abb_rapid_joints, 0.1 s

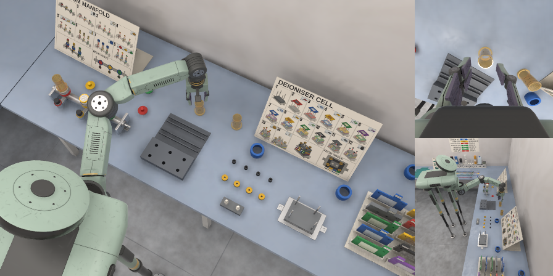R joints -16 107 90 74 74 95 103, 783 -223 119, 0 1 -100, 32 -95 -1, 52. Torso joints 602. Base. Camera -63 -516 1771, 38 12 -92, 25 -97 -2
MoveAbsJ [-16.2,106.7,89.6,73.7,74.0,95.4,102.8], vmax, fine, tool0;
g_MoveTo 52.4;
Set_torso [602.1];
Set_base [0.0,0.0,0.0];

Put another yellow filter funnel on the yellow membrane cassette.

MoveAbsJ [-15.9,105.9,90.1,74.1,74.8,94.2,102.5], vmax, fine, tool0;
Set_base [-0.2,-0.1,0.0];
